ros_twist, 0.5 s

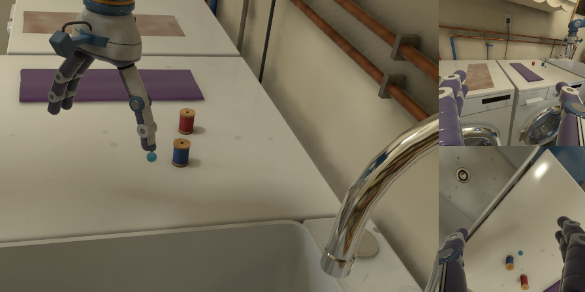R 410 -465 1006, -9 -1 -100, 0 100 -1, 126, tips 0 -75 146, 12 74 147, -12 74 147. L 609 333 1041, 39 -92 -5, -92 -39 5, 126, tips 0 75 145, 12 -74 147, -12 -74 147. Camera -51 -865 1371, 75 37 -54, 51 -85 12

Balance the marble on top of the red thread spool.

right_twist: {linear: {x: -0.004, y: -0.001, z: 0.000}, angular: {x: 0.00, y: 0.00, z: 0.00}}
right_gripper: {position: 0.126}
right_thumb: {thumb_x: 0.000, thumb_y: 0.000, thumb_z: 0.000}
right_index: {index_x: 0.000, index_y: 0.000, index_z: 0.000}
right_middle: {middle_x: 0.000, middle_y: 0.000, middle_z: 0.000}
left_twist: {linear: {x: -0.001, y: -0.001, z: 0.000}, angular: {x: 0.01, y: 0.01, z: 0.01}}
left_gripper: {position: 0.126}
left_thumb: {thumb_x: 0.000, thumb_y: 0.000, thumb_z: 0.000}
left_index: {index_x: 0.000, index_y: 0.000, index_z: 0.000}
left_middle: {middle_x: 0.000, middle_y: 0.000, middle_z: 0.000}
